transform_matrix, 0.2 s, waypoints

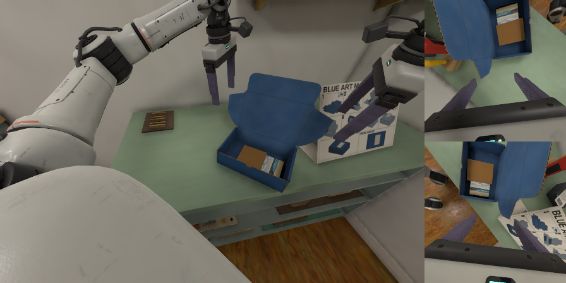R 614 -21 237, 17 15 -97, 97 13 19, 110. L 564 344 237, 19 -2 -98, -97 -13 -19, 110. Base. Head 39 42. Camera 135 52 461, 57 47 -68, 63 -78 0
right matrix: -0.154 0.974 0.168 0.614 0.980 0.130 0.149 -0.021 0.123 0.188 -0.974 0.237; gripper: 0.110
left matrix: 0.123 -0.974 0.191 0.564 -0.991 -0.130 -0.024 0.344 0.048 -0.186 -0.981 0.237; gripper: 0.110
base: 0.000 0.000 0.000
head: 0.682 0.741

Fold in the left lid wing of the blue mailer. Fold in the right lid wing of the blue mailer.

right matrix: -0.170 0.972 0.161 0.619 0.965 0.132 0.224 -0.019 0.197 0.193 -0.961 0.215
left matrix: 0.125 -0.974 0.191 0.570 -0.991 -0.132 -0.024 0.340 0.048 -0.187 -0.981 0.215
